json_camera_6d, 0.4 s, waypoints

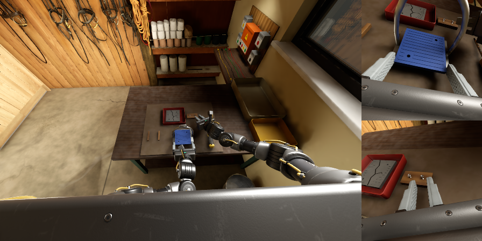R 122 -22 886, -37 -41 83, 91 -33 24, 21. L 16 145 782, -6 -46 89, 100 -5 4, 101. Base. Head -2 55. Camera 773, 0 -57 -82
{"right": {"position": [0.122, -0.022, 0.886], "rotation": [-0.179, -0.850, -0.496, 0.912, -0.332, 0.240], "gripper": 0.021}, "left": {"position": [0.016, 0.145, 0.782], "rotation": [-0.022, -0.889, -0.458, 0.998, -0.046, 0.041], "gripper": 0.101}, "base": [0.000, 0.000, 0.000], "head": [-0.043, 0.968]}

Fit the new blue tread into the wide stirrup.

{"right": {"position": [0.122, -0.022, 0.886], "rotation": [-0.179, -0.850, -0.496, 0.912, -0.332, 0.240], "gripper": 0.021}, "left": {"position": [0.016, 0.140, 0.788], "rotation": [-0.029, -0.889, -0.458, 0.998, -0.050, 0.034], "gripper": 0.091}, "base": [0.000, 0.000, 0.000], "head": [-0.044, 0.967]}
